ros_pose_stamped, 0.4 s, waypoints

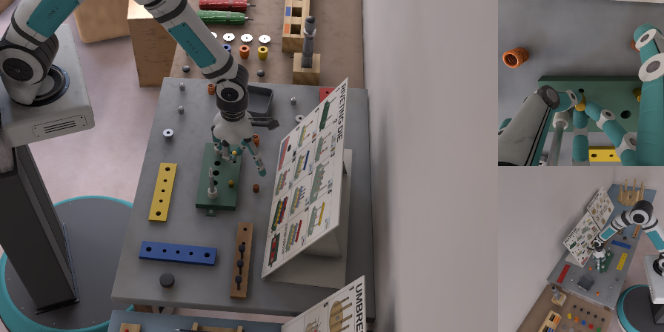R 484 -199 57, 0 0 -100, -98 -22 0, 8, tips 0 -12 146, 90 -29 145, 7 9 146, -7 9 147, -92 -30 144. Base. Camera 191 -1216 1346, 19 59 -79, 95 -31 0
pose: {position: {x: 0.4836, y: -0.1987, z: 0.0574}, orientation: {x: -0.780, y: 0.626, z: 0.001, w: 0.001}}
gripper: {position: 0.0078}
thumb: {thumb_x: 0.0000, thumb_y: -0.0122, thumb_z: 0.1465}
index: {index_x: 0.0897, index_y: -0.0294, index_z: 0.1449}
middle: {middle_x: 0.0070, middle_y: 0.0094, middle_z: 0.1460}
ring: {ring_x: -0.0075, ring_y: 0.0092, ring_z: 0.1465}
little: {little_x: -0.0918, little_y: -0.0297, little_z: 0.1444}
base: {forward: 0.0000, left: 0.0000, turn_left: 0.000}

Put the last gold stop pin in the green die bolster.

pose: {position: {x: 0.4835, y: -0.1992, z: 0.0525}, orientation: {x: -0.780, y: 0.626, z: 0.001, w: 0.001}}
gripper: {position: 0.0000}
thumb: {thumb_x: 0.0000, thumb_y: -0.0020, thumb_z: 0.1410}
index: {index_x: 0.0899, index_y: -0.0292, index_z: 0.1444}
middle: {middle_x: 0.0013, middle_y: 0.0026, middle_z: 0.1412}
ring: {ring_x: -0.0016, ring_y: 0.0010, ring_z: 0.1411}
little: {little_x: -0.0915, little_y: -0.0295, little_z: 0.1446}
